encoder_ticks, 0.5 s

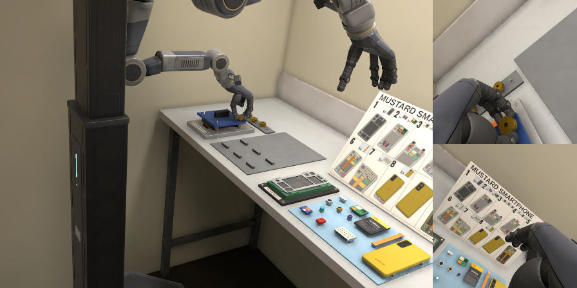R joints -6 102 87 118 -67 -100 -110, 355 -415 381, 0 0 -100, 100 0 0, 96, tips 15 -12 123, 21 106 124, 4 106 125, -13 107 122, -28 104 102. L joints -38 -2 32 91 -1 -53 4, 463 170 59, -1 0 -100, -100 5 1, 16, tips 16 -32 124, 25 -63 125, 5 -63 124, -11 -43 56, -22 -42 51. Torso joints 752. Base. Camera -490 -1119 679, 51 75 -42, 85 -51 10
1981,3210,3042,3390,1281,907,798,96,15,-12,123,21,106,124,4,106,125,-13,107,122,-28,104,102,1619,2023,2414,3089,2037,1445,2090,16,16,-32,124,25,-63,125,5,-63,124,-11,-43,56,-22,-42,51,752,0,0,2048

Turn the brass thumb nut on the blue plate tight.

1981,3210,3042,3390,1281,907,798,96,15,-12,123,21,106,124,4,106,125,-13,107,122,-28,104,102,1763,2166,2517,2974,2357,1204,1265,1,18,-61,111,22,-48,120,5,-50,118,-10,-43,57,-21,-41,51,752,0,0,2048
